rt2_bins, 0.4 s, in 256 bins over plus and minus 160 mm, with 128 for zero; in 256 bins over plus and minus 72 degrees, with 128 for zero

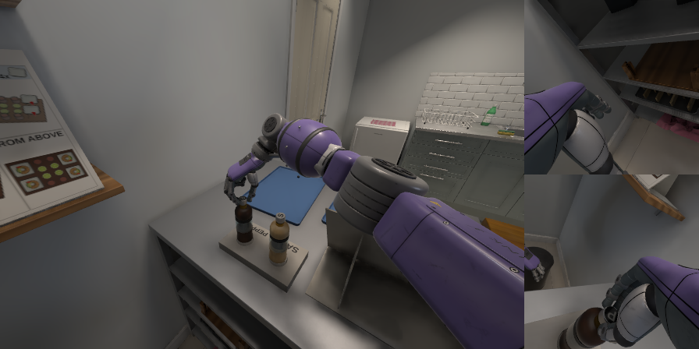R 594 2 1098, 0 0 -100, -8 100 0, 20, tips 15 29 124, 24 63 125, 7 65 125, -10 40 66. L 303 200 654, 0 -1 -100, -96 -30 0, 96, tips 15 12 123, 21 -106 124, 4 -106 125, -13 -107 122. Base. Head -6 29. Camera 130 -9 1430, 87 -9 -48, -10 -100 0

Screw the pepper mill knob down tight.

0 128 128 128 128 128 98 248 128 131 127 128 126 128 127 126 128 128 128 124 128 128 128 128 128 128 0 128 128 128 128 128 128 128 128 128 128 128 128 128 128 128 128 128
